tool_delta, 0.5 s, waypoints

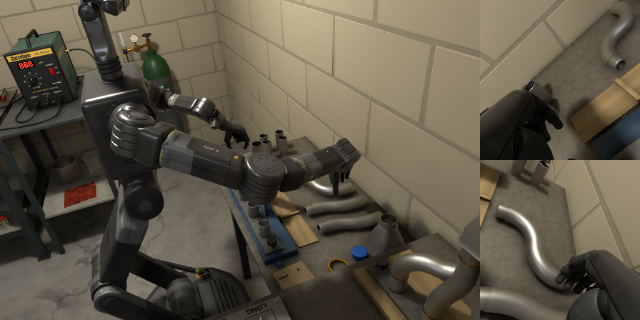R 216 771 983, -1 100 0, 14 0 99, 54, tips 15 13 124, 21 81 125, 4 81 125, -12 82 121, -27 83 110. L -107 751 1275, 0 100 1, -97 0 -24, 26, tips 15 -18 124, 15 -75 125, 6 -43 75, -10 -40 66, -21 -39 60. Base. Camera 876, -7 53 84, 99 13 0

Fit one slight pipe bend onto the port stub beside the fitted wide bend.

R500499546500499500501t500500500i500500500r500500500l500500500 L500500500500500500499t500500500i500500500m500500500r500500500l500500500
